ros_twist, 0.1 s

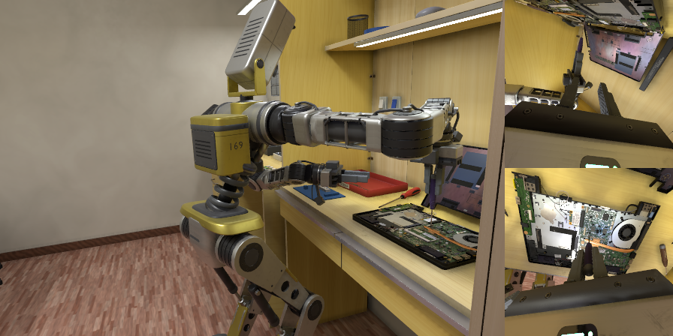R 309 -451 126, 0 -1 -100, 9 -100 1, 13. L 260 -274 140, 46 -89 0, 89 46 0, 36. Base. Camera -572 -837 399, 58 78 -22, 80 -60 -5

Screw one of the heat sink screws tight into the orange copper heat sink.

right_twist: {linear: {x: -0.001, y: -0.001, z: -0.009}, angular: {x: 0.07, y: -0.04, z: -2.18}}
right_gripper: {position: 0.000}
left_twist: {linear: {x: 0.000, y: 0.000, z: 0.000}, angular: {x: 0.00, y: 0.00, z: 0.00}}
left_gripper: {position: 0.036}
cmd_vel: {linear: {x: 0.000, y: 0.000}, angular: {z: 0.00}}
